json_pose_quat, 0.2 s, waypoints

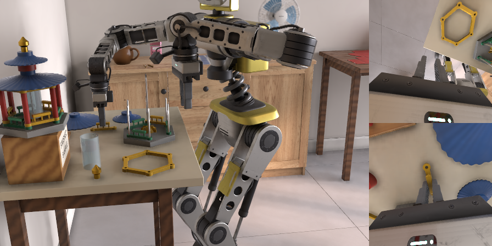R 434 -165 836, 0 0 -100, -31 -95 0, 11. L 321 310 1014, 0 0 -100, -17 -98 0, 22. Base. Camera 825 1357 1358, -41 -85 -33, -90 44 -2
{"right": {"position": [0.434, -0.165, 0.836], "rotation": [0.001, 0.988, -0.157, 0.000], "gripper": 0.011}, "left": {"position": [0.321, 0.310, 1.014], "rotation": [0.002, -0.996, 0.088, 0.000], "gripper": 0.022}, "base": [0.000, 0.000, 0.000]}

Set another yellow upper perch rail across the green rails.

{"right": {"position": [0.431, -0.160, 0.866], "rotation": [-0.002, 0.980, -0.200, 0.003], "gripper": 0.000}, "left": {"position": [0.320, 0.310, 1.014], "rotation": [0.001, -0.996, 0.088, 0.000]}}
